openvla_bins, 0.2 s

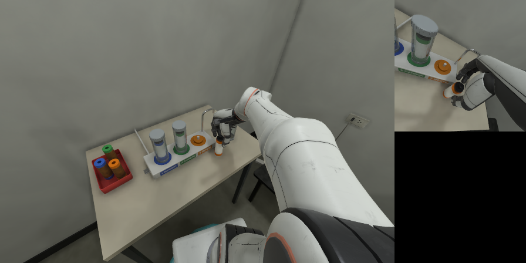R 111 31 708, 0 75 66, -31 -63 72, 55, tips 21 28 177, 34 105 178, 8 105 178, -14 57 94, -30 55 85. Camera 609, 0 -74 -67

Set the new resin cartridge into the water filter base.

129 130 131 128 128 128 103 128 128 128 128 128 128 128 128 128 128 128 128 128 128 128
